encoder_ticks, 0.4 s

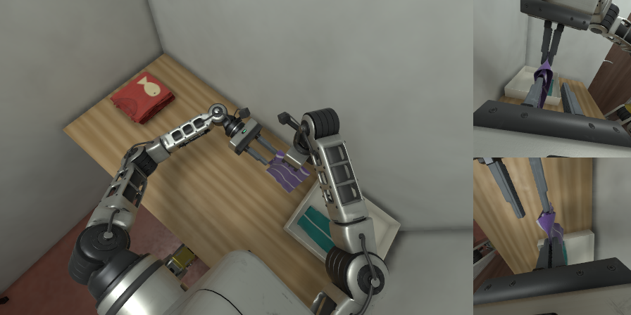R joints 99 -5 -82 50 -90 105 -35, 517 28 1070, 0 -7 -100, 100 0 0, 3. L joints 43 37 -34 82 -49 70 -75, 498 95 1041, 0 -100 -6, -100 0 0, 37. Torso joints 418. Base. Camera 224 61 1653, 31 16 -94, 63 -77 8
3175,1994,1116,2613,1023,3241,1650,3,2535,2468,1659,2976,1493,2845,1200,37,418,0,0,2048

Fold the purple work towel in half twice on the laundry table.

3175,1994,1116,2613,1023,3241,1650,4,2538,2454,1649,2985,1481,2825,1208,37,418,0,0,2048
